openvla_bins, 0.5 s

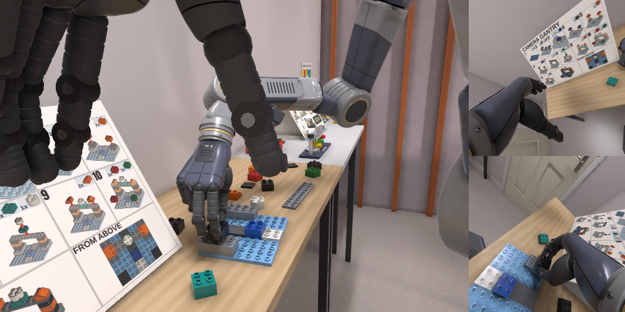R -30 115 510, 5 97 25, -31 26 -91, 25, tips 15 26 124, 24 67 125, 6 66 125, -10 43 56, -22 41 51. L -42 -2 158, 6 96 26, 98 0 -21, 96, tips 15 12 123, 21 -106 124, 4 -106 125, -13 -107 122, -28 -104 102. Base. Camera 296, -5 -96 -26

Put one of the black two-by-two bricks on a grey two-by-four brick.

127 133 131 128 127 128 28 128 128 128 128 128 128 128 128 128 128 128 128 128 128 128 128 128 128 128 128 128 255 128 128 128 128 128 128 128 128 128 128 128 128 128 128 128 128 128 128
